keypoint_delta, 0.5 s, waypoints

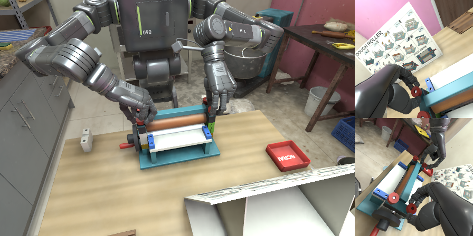R -114 370 436, 1 100 0, 98 -1 18, 18, tips 15 32 124, 24 66 125, 6 64 124, -10 42 57, -22 41 51. L 103 370 485, 0 100 -1, -28 1 96, 19, tips 14 -29 124, 24 -63 126, 6 -63 125, -9 -41 59, -21 -40 53. Base. Camera 1429, -1 64 76, 100 1 0

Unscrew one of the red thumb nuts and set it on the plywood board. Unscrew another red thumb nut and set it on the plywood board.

R502500502499499531495500470t500499500i500502500m500502500r500499501l500499501 L501500500533500505469501500t501501500i499496500m500496500r500500500l500500501 B500500500
